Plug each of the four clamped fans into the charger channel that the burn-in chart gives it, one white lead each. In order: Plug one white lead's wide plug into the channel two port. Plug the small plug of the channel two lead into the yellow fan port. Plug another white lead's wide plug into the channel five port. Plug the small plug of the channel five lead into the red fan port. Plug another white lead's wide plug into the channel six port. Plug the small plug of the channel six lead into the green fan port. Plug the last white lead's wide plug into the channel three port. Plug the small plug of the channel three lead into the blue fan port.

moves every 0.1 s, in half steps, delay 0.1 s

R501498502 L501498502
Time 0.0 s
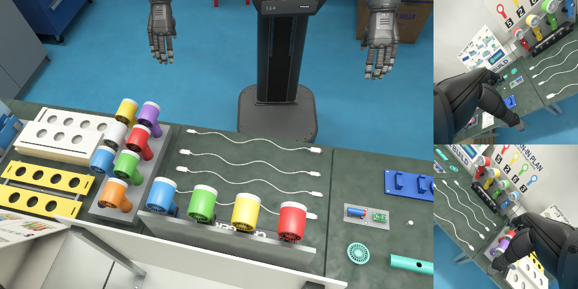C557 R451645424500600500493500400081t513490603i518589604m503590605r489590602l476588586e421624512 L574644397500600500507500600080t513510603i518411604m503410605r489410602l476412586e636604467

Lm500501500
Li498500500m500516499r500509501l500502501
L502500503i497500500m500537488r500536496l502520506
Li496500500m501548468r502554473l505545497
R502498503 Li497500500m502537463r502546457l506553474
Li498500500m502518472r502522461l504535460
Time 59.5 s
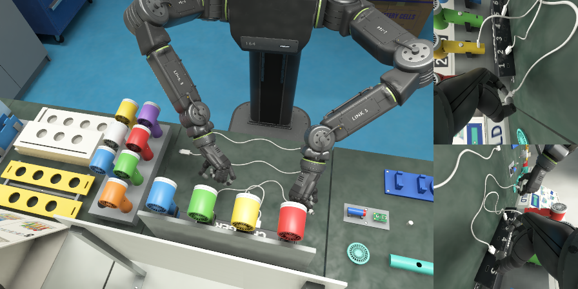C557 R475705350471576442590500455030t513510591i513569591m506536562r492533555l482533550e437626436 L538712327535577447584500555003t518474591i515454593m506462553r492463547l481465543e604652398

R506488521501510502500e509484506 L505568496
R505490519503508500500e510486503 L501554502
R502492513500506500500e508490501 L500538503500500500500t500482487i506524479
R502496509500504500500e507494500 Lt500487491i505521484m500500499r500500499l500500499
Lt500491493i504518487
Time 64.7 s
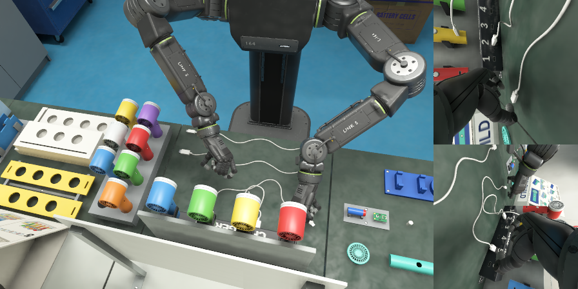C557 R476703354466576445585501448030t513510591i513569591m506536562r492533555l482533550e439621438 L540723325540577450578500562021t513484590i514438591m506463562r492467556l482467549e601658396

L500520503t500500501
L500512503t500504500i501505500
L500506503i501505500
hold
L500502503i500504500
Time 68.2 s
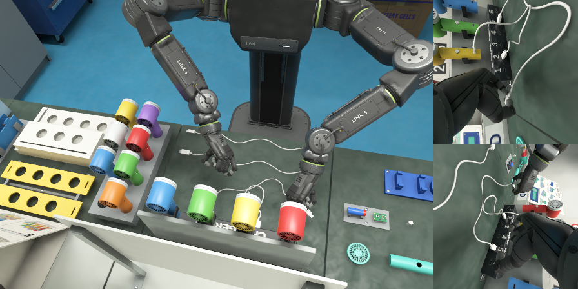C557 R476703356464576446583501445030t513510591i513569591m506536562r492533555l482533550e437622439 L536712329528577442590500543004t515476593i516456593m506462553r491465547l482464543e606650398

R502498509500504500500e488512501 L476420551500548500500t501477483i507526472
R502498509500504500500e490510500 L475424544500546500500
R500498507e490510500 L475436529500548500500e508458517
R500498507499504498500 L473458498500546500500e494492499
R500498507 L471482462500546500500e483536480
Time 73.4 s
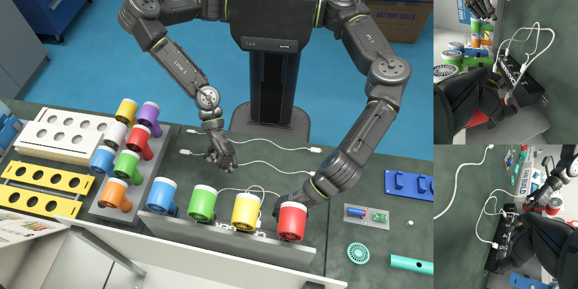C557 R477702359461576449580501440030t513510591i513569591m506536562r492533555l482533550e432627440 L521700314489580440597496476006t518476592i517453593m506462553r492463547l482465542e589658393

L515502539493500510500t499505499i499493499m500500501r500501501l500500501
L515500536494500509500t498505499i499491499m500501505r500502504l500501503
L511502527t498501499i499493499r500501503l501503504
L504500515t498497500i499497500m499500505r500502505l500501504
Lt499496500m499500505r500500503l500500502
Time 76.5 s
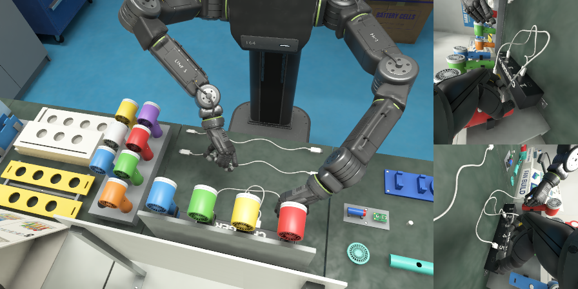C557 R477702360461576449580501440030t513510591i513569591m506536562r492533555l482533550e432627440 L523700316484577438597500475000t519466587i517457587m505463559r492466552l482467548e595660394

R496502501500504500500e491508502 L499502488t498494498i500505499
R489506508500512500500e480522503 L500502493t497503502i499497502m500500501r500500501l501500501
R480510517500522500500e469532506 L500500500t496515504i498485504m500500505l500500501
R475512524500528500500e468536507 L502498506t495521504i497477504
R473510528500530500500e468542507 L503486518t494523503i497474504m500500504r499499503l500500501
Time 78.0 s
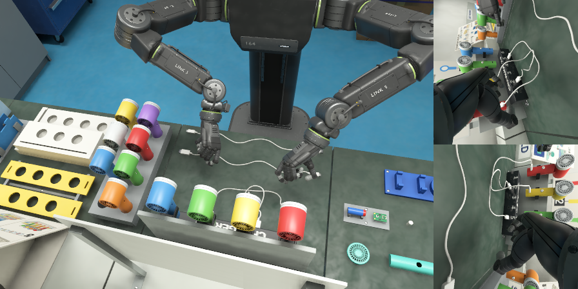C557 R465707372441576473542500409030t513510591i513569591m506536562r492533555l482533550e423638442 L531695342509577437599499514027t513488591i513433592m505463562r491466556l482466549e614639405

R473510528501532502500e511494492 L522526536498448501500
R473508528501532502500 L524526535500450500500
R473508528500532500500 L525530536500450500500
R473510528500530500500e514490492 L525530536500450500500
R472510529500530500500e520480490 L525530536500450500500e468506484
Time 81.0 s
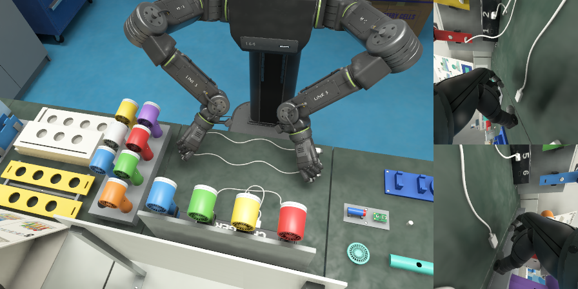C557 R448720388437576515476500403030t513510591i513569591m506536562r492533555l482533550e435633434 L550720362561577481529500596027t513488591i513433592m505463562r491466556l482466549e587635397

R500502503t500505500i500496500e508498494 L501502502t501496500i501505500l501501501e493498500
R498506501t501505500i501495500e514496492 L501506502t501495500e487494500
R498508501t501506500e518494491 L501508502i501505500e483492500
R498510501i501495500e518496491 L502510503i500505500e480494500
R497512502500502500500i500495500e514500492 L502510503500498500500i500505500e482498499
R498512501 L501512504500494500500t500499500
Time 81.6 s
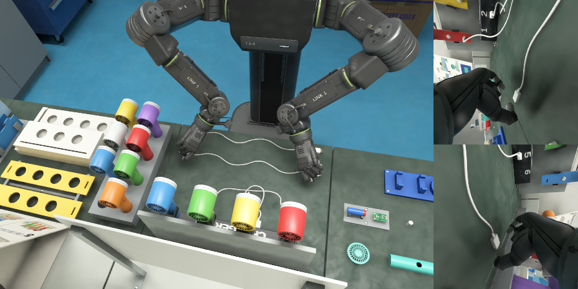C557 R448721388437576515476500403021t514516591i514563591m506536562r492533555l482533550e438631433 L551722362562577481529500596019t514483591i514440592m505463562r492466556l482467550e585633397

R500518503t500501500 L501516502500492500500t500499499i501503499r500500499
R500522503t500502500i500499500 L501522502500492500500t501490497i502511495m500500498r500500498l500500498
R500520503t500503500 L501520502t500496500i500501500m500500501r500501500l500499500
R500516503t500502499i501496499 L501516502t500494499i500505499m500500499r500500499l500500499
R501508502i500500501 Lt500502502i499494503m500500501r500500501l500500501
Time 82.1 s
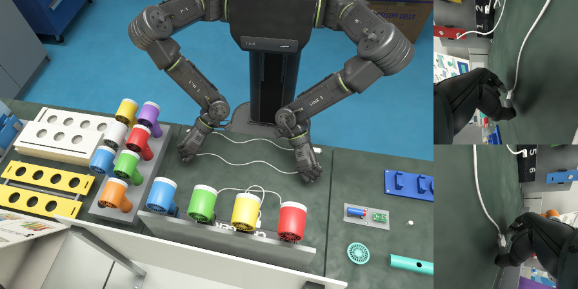C557 R448725388437576516475500403016t514519591i514559591m506536562r492533555l482533550e439633432 L551725362562577484525500597009t514477589i515447590m505464562r492466555l482467549e582635396

Ri500501500 L500504503t500502501
hold
Ri500501500
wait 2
R500502503t501504501i500495500 L501502502t500495500i500505500
R500504503 L501504502
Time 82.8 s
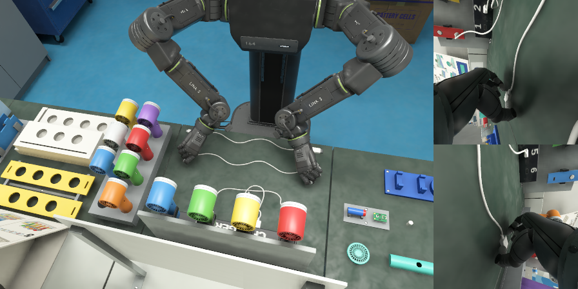C557 R448726388437576516475500403016t514520590i514559592m506536562r492533555l482533550e439634431 L551726362562577484525500597013t514479591i514443592m505463562r492466556l482467550e581637396

Ri501495500 Li500505500
R500504500t501503500i501495500 L501504502i501505500
R500504500i501495500 Li501506500
Ri500495500 Lt501499500
Rt500503500i500495500 Lt501498500i501506500
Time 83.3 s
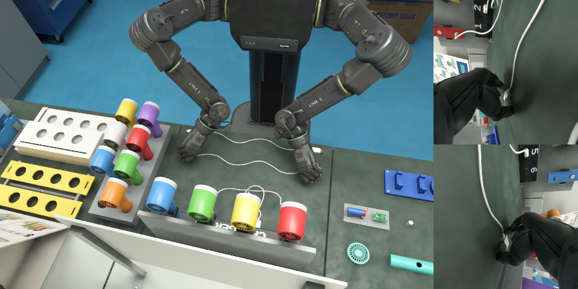C557 R448726388437576516475500403008t514524591i515553592m506536562r492533555l482533550e439635431 L551726362562577484525501597005t514474591i515448592m505464562r492466556l482467550e581637396

Ri500497500 Lt501497500i501506500
Rt500501499i500498499 Lt500502500i500502500
Rt501503498i501495498m500500498r500501498l500500498 Lt500499498i500503498r500500499
Rt501505497i501493496m500500497r500500497 Lt501496497i501505496m500500498r500500498l500500498
Ri501493497l501500498 Lt501494497i501507496m500500497l501500498
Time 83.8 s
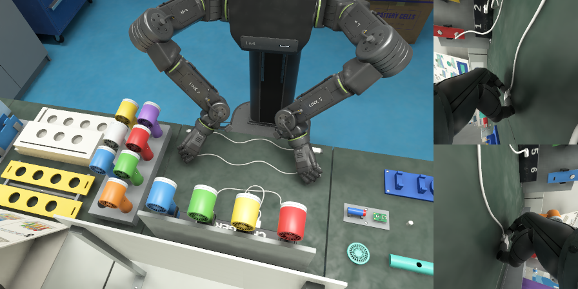C557 R447726388437576516475499403006t514525590i515552591m506536561r492534554l482533549e439635431 L551726362562577484524501597004t514474590i515450592m505464562r492466555l482467550e581637396

Rt501511495i502488494m500500497r500500498l501500498 Lt501488495i502512494r500500497
R501502504t503519490i504481488m500500497r500500498 L500502503t503481489i504518488m500500497l501500498
R501496504t503523486i505478484r500500498l500500498 L500498503t504477485i505521484m500500497r500500498
R501490504t504524486i506477484m500500497r500500498l500500498 L500490503t504476484i506523483r500500498l500500498
R505476504500492500500t504524485r500500498 L496476505500508500500m500500497r500500498l500500498
R513458500500476500500t503521488i504480487m500500497r500500498l500500498 L490460507500520500500t503478485i505522484r500500498
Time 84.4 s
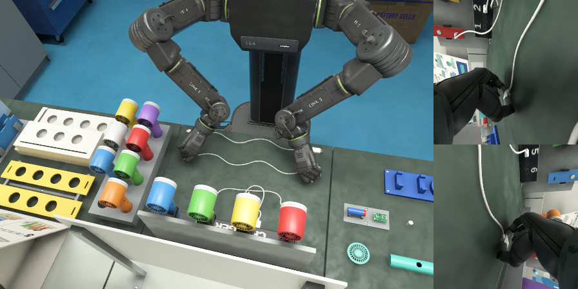C557 R448726388437576516475500403005t514526590i515551591m506536556r492533550l482533546e439635431 L551726362562577484525500597002t515472590i515451591m505463557r492466552l483467547e582637396

R522446499500462500500t502517490i504484490r500500498 L484450509500534500500t502481488i504518487m500500498r500500498l500499498
R526442495500454500500t501512493i503488493m500500498r500501498l500501498e488450534 L479446509500542500500t501486491i503514491m500500498r500500498e524454522
R526450485500450500500t501513493i503487493m500501499 L471450505500544500500t501488493i502512493m500500498r500499498l500499498
R524460472500450500500i502487492r499501499e473480531 L459458496500544500500m500499498r500499498
R522470463500448500500t502516492i497485490r499501499l500501499e455508529 L449464489500544500500t502486492i502514491l500499499
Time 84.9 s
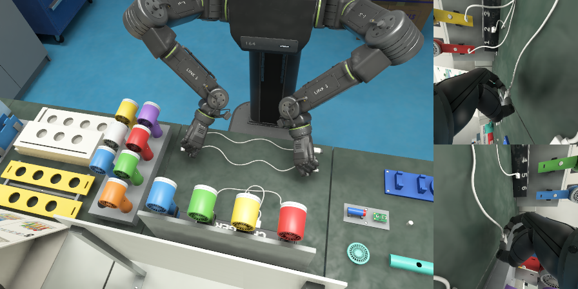C557 R451717387435576501498500400005t515526590i521550592m506537553r492534548l482534543e436626437 L547718363557577471544500590002t515472590i516451592m505463554r492466549l482466544e586629399

R522474456500448500500t503518490i500483488m500501500e442528529 L441468485500546500500t502484491i500516489r500499499e517498502
R523476455500448500500t503521488i504481487r500501500e437540530 L437470483500546500500t503482489i501518487e524512499
R522476453500448500500t504523485i505479484r500502500e439546529 L437472483498546501500t504479487i503520484e531524494
R522476453500448500500t504525484i505477482e442548529 L437472480498546501500t505477485i505522482r499499500e528526494
R519478453499448498500e448548527 L439472479498546501500t505476484i506523481e528528494
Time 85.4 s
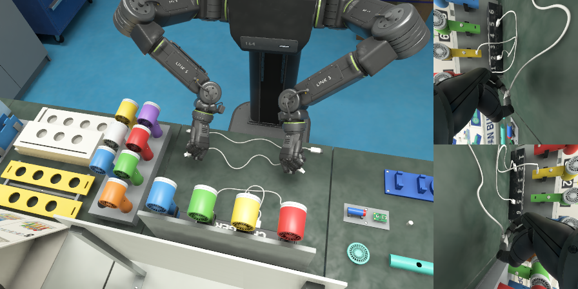C557 R456711377439576479534501406006t515526591i516551592m506538553r492535547l482535543e426630443 L535711359546576455570500571002t514472590i515451592m505462552r492465547l482465543e589628400

R519478453499450498500t503525483e455548524 L439472479500546500500t505476483e525528493
R519478453497450500500e463546521 L437470480498546501500e522528493
R521476451497448500500e471542515 L437470480500546503500e517528492
R521476451499448498500e482532509 L439470479500546503500e511528492
R520480450499448498500 L439472479501546502500e502520493
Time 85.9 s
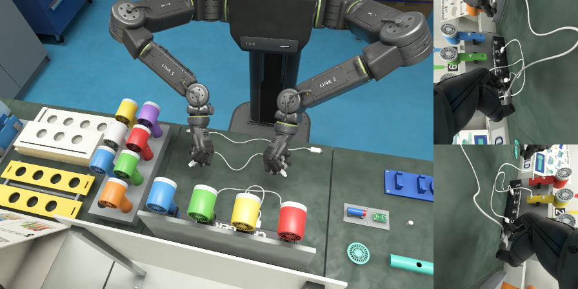C557 R461707367450576459564501424006t516526591i515550592m506538553r492537547l482535542e418638447 L522705354530576443589500546002t516472591i515452592m505462552r491464547l482465543e594632399

R517486450499448498500e507500492 L437472477500544500500e491508494
R511494449499452498500e515496484 L441474479498542501500e480496497
R504506452499458498500e520498477 L450478483500536503500
R500520457502464499500e536486468 L458480487500532503500
R495524456499468498500e545480461 L463482488501528502500e479494499
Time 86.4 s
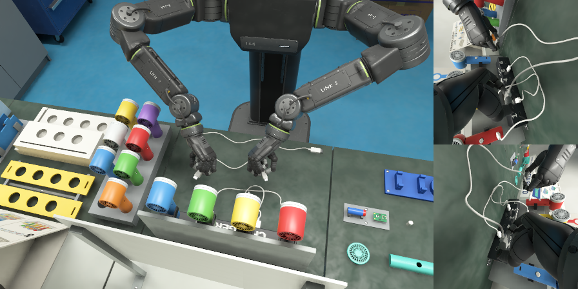C557 R464705356467577445587501450006t516526591i515550592m506538553r492537547l482535542e419639446 L509700350512576437598499518002t516472591i515452592m505462552r491464547l482465543e592633399

R492524453497472500500e521526469 L466482488500528500500e478496497
R490524450494476499500e493586480 L466482488500526500500e478496497
R491530454497476500500t501523485i505479484 L465484487498526501500e472490499
R487540460499478498500t502525483i506477482 L460482487498528501500e461484502
R485550461500484500500 L455478484498532501500t501477484i505520483r500499499e457488500
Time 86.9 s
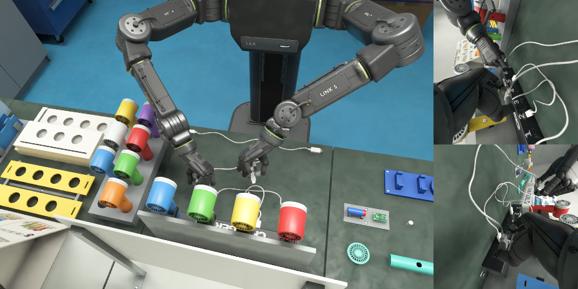C557 R463711346479576439595501468006t516526591i515550592m506538553r492537547l482535542e421647441 L501697347499577436600499498002t516472591i515452592m505462552r491464547l482465543e587631399

R488552464500490500500 L455478484498532501500t500481487i504518486
R493548470t501525482 L459478486500528503500t501479485i505520484
R495534481 L473484491500522503500t502477483i505521482
Lt502476482i505522481
R500506497t501521486i505480485m500500499
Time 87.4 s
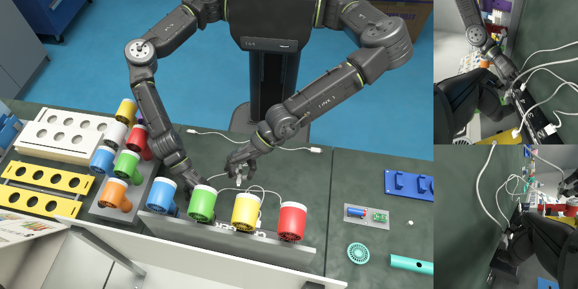C557 R461720338484577438597501476006t516526591i515551592m506538553r492537547l482535542e423664437 L492694344486577437598500479002t516472591i515452592m505462552r491464547l482465543e582634397

Rt500516490i504484489r500500499l500501499 L500498503
Rt499512493i503488492 Lt501480486i504519485l500500499
Lt500484490i503515489m500499499r500499499l500499499
Rl500500501 Lt499488493i502512492
hold
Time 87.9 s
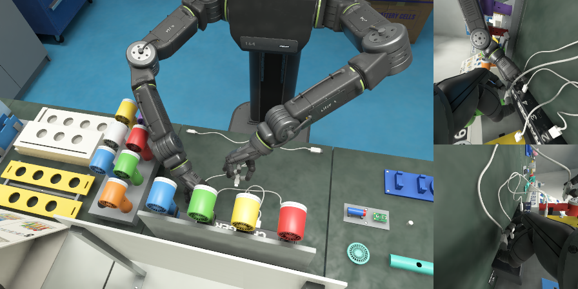C557 R461721338484577438597501475005t514526590i519550592m506538552r492537546l481536542e424665437 L491693343484576438597500476003t516472591i516452592m505462552r491463547l481465542e583636396

hold
hold
Rt503512494i496489493m500500501r500500501
Lt502489494m500501501r500501501l500501501
hold
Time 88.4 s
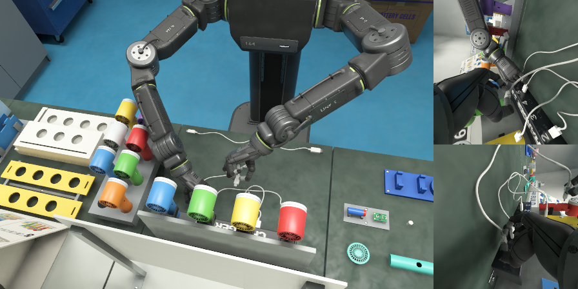C557 R461721338484577438597501475005t513526590i519550592m506538552r492537546l481536543e424665437 L491693343484576438597500476003t514472590i517452592m505461552r491463546l481464542e583636396

hold
hold
R504496502
hold
hold
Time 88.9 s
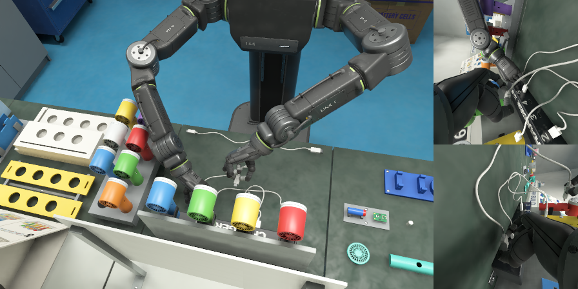C557 R461721338484577438597501475006t514526590i515551592m506538553r492536547l481536543e424665437 L491693343484576438597500476002t514472590i518452592m505462552r491464547l481465543e583636396

hold
Lt503489495i500511493
Re503498500
Re506484495
Re510474490
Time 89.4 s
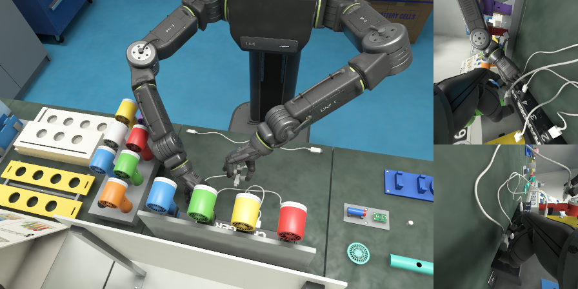C557 R461721338484577438597501475006t514526590i515551592m506538553r492536547l481536543e424665437 L491693343484576438597500476002t514472590i518452592m505462552r491464547l481465543e583636396

Re512470489
Re510476490
hold
hold
hold
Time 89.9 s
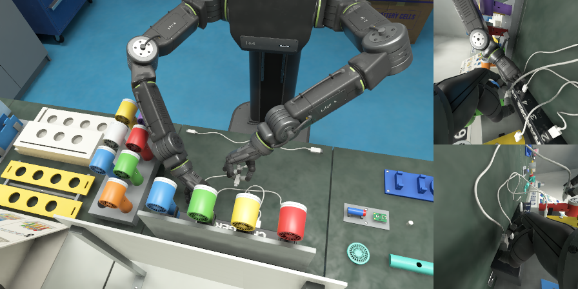C557 R461721338484577438597501475006t514526590i515551592m506538553r492536547l481536543e425659435 L491693343484576438597500476002t514472590i518452592m505462552r491464547l481465543e583635396

hold
R498498494496498495500
R494498489495498494500 Lt503488494
R492498486495498494500
R493498488t503514493i503486491
R496498491t503512495i503488493
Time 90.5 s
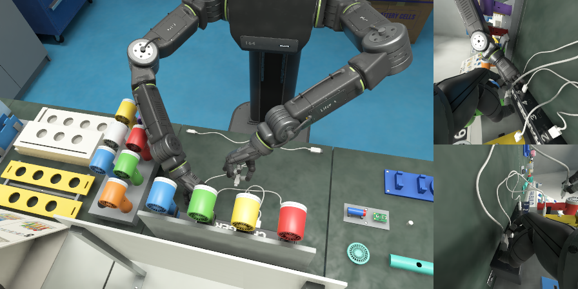C557 R460721336486576436597498476006t514526590i515551592m506538553r492536547l481536543e425662435 L491693343484576438597500476003t515473590i518452592m505462552r491464547l481465543e583635396

R496498495499500498500i502488493
R497498500
R494498502i498488493
R491498502t501513493
R493498500t500512494i502489494
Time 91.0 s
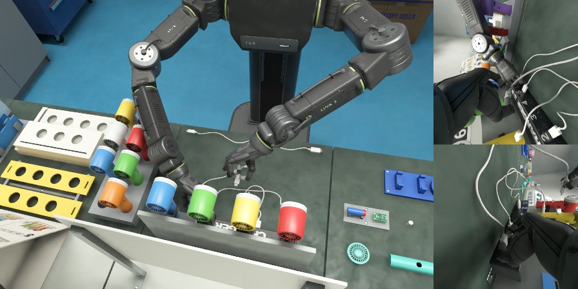C557 R459721335487576436597496477006t516525591i515551591m506538553r492536547l481536543e426665435 L491693344484576437597500476003t515473590i518452592m505462552r491464547l481465543e583635396

R496498498501500504500i500488493
R499498496500500507500t501513494i500487492e513492488 Lt504488494
R498498491502500509500t501516492i503485491e520486483
R499500488503500510500t501518490i503483489e523492480
R499500486502500509500t502520489i502481487e524494479
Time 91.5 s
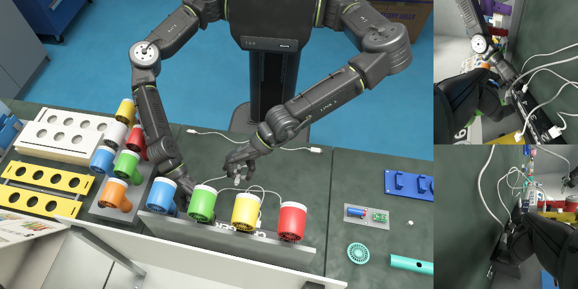C557 R458721334486576436597499477006t516526590i518551592m506538553r492536547l481536543e426663435 L491693344484576437597500476003t516473590i518452592m505462552r491464547l481465543e583636396

R498502484t502522487i503479485e522500483
R498504484t502525485i504477483e519510485
R497504482
hold
Rt500525484
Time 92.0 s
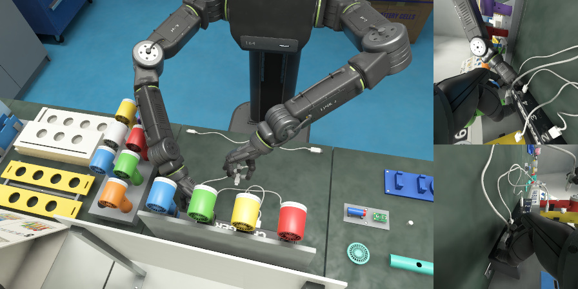C557 R458721333483576437597503477006t518525590i515550591m506538553r492536547l481536543e429662432 L491693344484576437597500476003t517473590i518452592m505462552r491464547l481465543e583636396

hold
hold
hold
hold
hold
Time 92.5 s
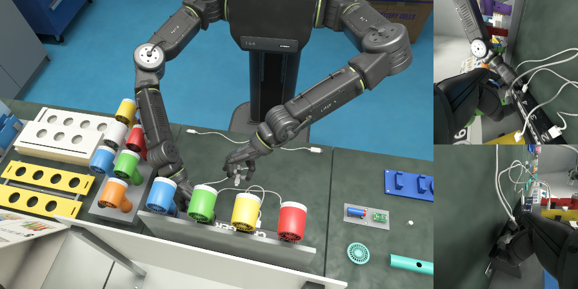C557 R458722331483576437597503477006t518526591i515550592m506538553r492536547l481536543e430663432 L491693343484576437597500476002t517472590i518452592m505462552r491464547l481465543e583636396

hold
hold
R502498499501500502500t500514493i503487493
Rt500499500i500499500
Ri500501500
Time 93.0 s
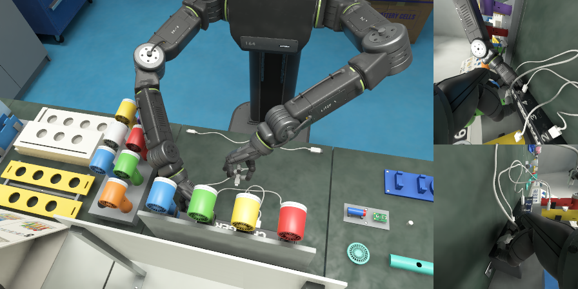C557 R458722331483576437597503477006t518526591i515550592m506538553r492536547l481536543e430663432 L491693343484576438597500476002t517472590i518452592m505462552r491464547l481465543e583636396

R504498505t500498500i500502500
R509498521499502498500t500498500i500503500
R512498539499502496500t500497500i500503500
R515498549501502494500t498496500i499505500m500499503r500498502l500500501
R515498549501502494500t497498500m500498506r500499503l501497503
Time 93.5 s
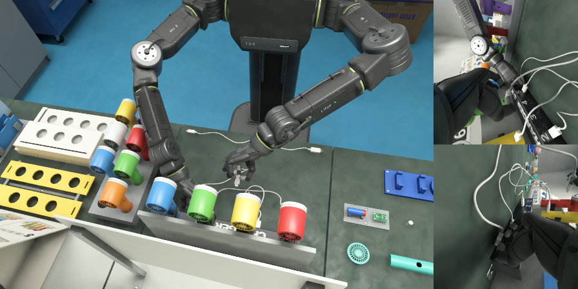C557 R459722334483576437597502476011t518522591i515554592m506538553r492536547l481536543e428662433 L491693343484577438597500476002t517472590i518452592m505462552r491464547l481465543e583636396

R511498534m500498506r500498506l501498505
R507500520t498501500m500500506r500500504l500499503
Rr500500502l500500502
Rm500501503r500500502l500500501
hold
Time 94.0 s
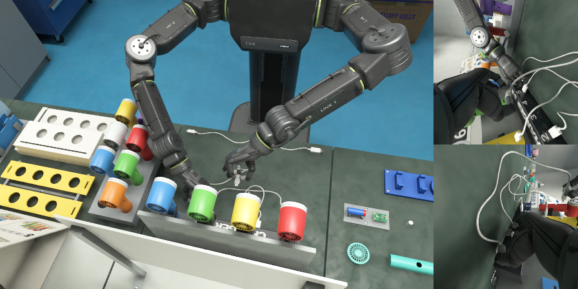C557 R460722339484576438597500475013t515521591i514558592m506537561r492535552l482534547e424659436 L491693343484576438597500476002t517472590i518452592m505462552r491464547l481465543e583636396

Rl500500501
R501498502t500505500i501494500r500499502l501499502
R500500497
hold
R500500497t500502499i501494499l500500501
R500498497
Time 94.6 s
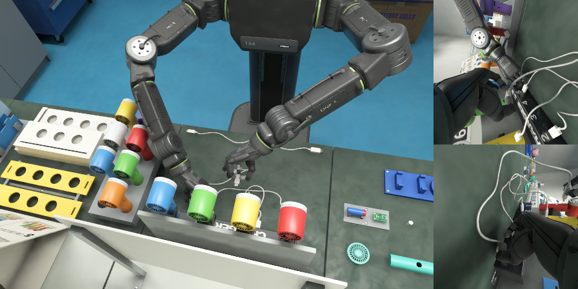C557 R460722339484577438597500475006t515526591i515552592m506537562r492533555l482532550e424659436 L491693343484576438597500476003t517472590i518452592m505462552r491464547l481465543e583636396

R500498497t499501500i500497500
R499498496t500502500
R499498496t500503500
R500498493t500504500
R497498490t500503498i501496498l500500499
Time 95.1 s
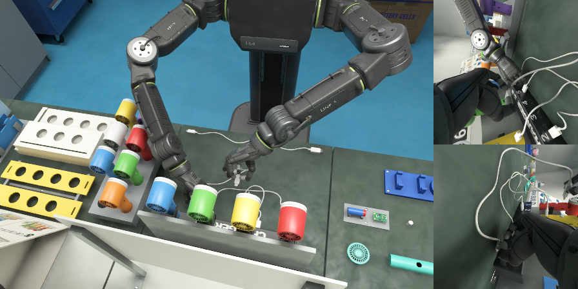C557 R460722338484577438597500475002t515529591i515548592m506537562r492533555l482533550e425660436 L491693343484576438597500476003t517473590i518452592m505462552r491464547l481465543e583636396

R496498488t500501500i500499500l501500500
R496500488t500501500l501500500
R496500488
R498498487i500501500
R498498491
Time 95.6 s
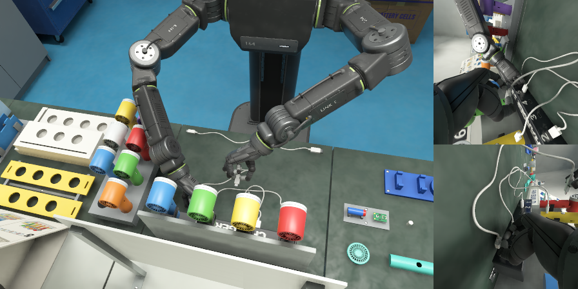C557 R459722335484577438597500475000t515531590i515547592m506537562r492533555l483533550e426662434 L491693343484576438597500476003t517473590i518452592m505462552r491464547l481465543e583636396

hold
hold
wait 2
Re508488494
Re512476489
Re518470487 Lt502488495i500512492e499506498
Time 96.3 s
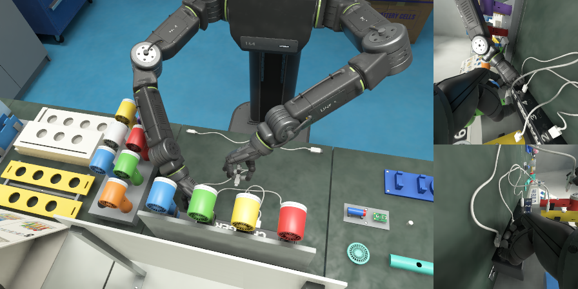C557 R459722334484577438597500475000t515531590i516548592m506537562r492533555l483533550e428663434 L491693343484576438597500476003t517473590i518452592m505462552r491464547l481465543e583636396

Re519472488
Re519474488
hold
hold
R501498502
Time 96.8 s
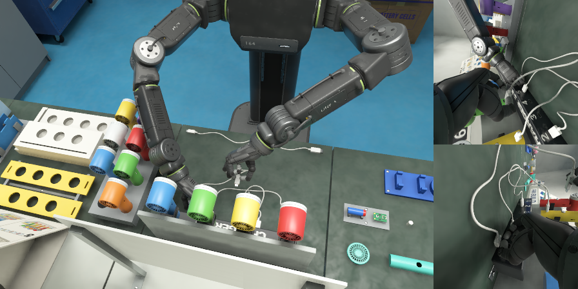C557 R459722334484576437597500475000t515531590i516548592m506537562r492533555l483533550e430657432 L491693343484576438597500476003t517473591i517452592m505462552r491464547l481465543e583636396

hold
hold
R500486507504498499500t500496500i499504500
R501476512510498497500t500490501i499509500
R501474514519496495500t499487501i498513500e508490494
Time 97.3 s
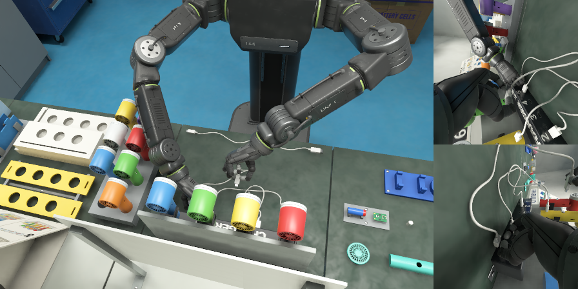C557 R459721334484577438597500476001t515530590i515549592m506537562r492533555l483533550e430656431 L491693343484576438597500476003t517473591i517452592m505462552r491464547l481465543e583636396

R500480513526494495500i499510500e517500490
R497486510531492494500t499495500e525516481
R496490508534492495500t500498499e535526473
R498492507535492493500e544536472
R496492508534492495500
